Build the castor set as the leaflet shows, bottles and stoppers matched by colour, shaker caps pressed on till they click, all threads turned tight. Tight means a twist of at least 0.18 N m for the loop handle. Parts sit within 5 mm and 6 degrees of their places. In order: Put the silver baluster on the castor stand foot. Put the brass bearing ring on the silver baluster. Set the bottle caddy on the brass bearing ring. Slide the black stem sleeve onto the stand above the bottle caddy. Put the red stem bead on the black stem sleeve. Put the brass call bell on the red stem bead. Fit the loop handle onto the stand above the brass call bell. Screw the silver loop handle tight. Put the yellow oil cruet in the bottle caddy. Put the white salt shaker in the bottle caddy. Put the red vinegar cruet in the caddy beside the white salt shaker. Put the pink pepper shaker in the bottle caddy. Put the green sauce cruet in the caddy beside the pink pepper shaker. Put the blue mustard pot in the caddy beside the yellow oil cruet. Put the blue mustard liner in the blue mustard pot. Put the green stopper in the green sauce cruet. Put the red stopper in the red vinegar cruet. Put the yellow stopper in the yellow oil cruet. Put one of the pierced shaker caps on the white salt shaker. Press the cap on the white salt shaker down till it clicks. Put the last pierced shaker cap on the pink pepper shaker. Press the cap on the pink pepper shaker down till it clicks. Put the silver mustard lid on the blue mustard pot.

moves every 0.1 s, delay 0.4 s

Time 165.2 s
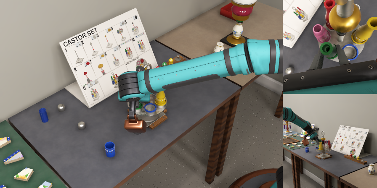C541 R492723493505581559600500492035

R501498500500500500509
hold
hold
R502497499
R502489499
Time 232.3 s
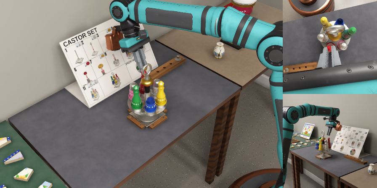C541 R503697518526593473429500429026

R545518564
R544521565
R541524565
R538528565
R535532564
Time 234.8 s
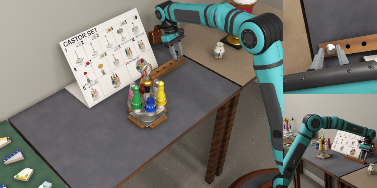C541 R543743593527593474430500429029

hold
R501499499500500500494
hold
R500499499500500500496
hold
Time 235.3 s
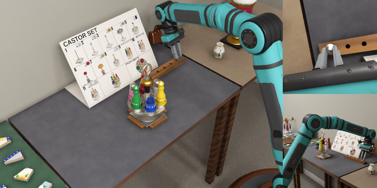C541 R543743593526593474430500429017

R501498500500500500496
R501491500500500500504
R501483499
R501473497
R501466493
R501457482
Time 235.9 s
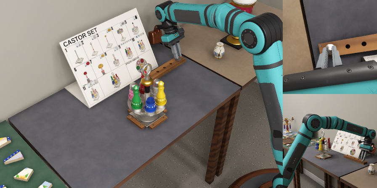C541 R543742593527593474430500429013

R501450469
R500445455
R499446446
R498451440
R498455438
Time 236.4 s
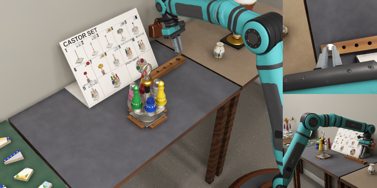C541 R543728588527593474430500429013

R497461439500499500500
R497466442500497500500
R496469442500489500500
R495470440499481500500
R494470434499471500500
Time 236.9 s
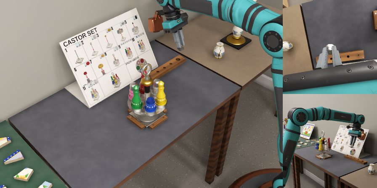C541 R542707564527593474430500429013

R492471430499464500500
R489474428500457500500
R487477428500453500500
R484481428500450500500
R481486428499448500500
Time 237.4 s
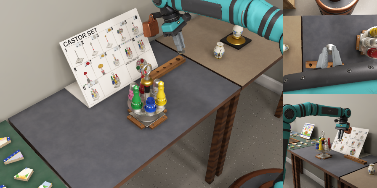C541 R539695537534593483455500411013

R475493430499449500500
R470501435499450500500
R466511444499455500500
R463519455499459501500
R460529468499463501500
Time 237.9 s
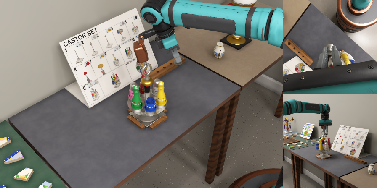C541 R531687506536593511528501404013

R458535481500467501500
R460538492500472501500
R465536500500477501500
R474528504500484501500
R483520505500490500500
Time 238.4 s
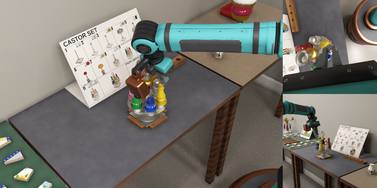C541 R515696487524593530578500438013

R491510503500495500500
hold
hold
hold
R507500499
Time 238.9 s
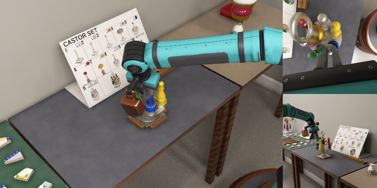C541 R503708488516592534591500458013

R513501499
R513503499
R509504499
R503506499
R501507499
R501506499
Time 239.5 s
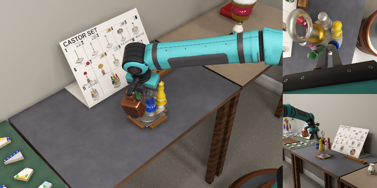C541 R506709488516593535591500458013

R501506500
hold
hold
hold
R501499499500500501510
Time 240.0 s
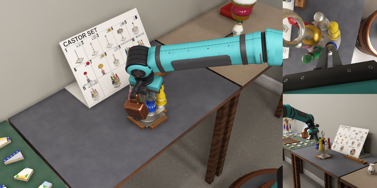C541 R506712488516593535591500458013

hold
hold
hold
hold
hold
R502497500
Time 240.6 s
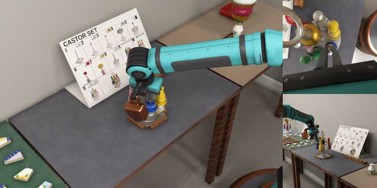C541 R506713488515593534591501458013

R502489500
R501477499
R499460495
R498446491
R495436486
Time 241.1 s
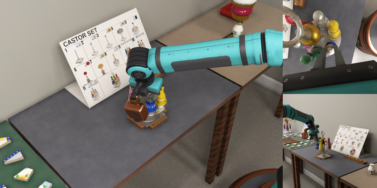C541 R506712488515593534591501458023

R494434482500500500540
R492440479500500500540
R492449479500500500533
R493464482
R495477485
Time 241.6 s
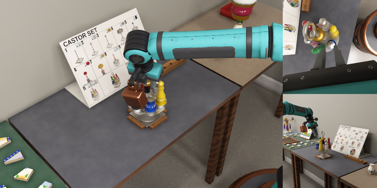C541 R504691484515593534591501458037

R497488490
hold
hold
hold
hold
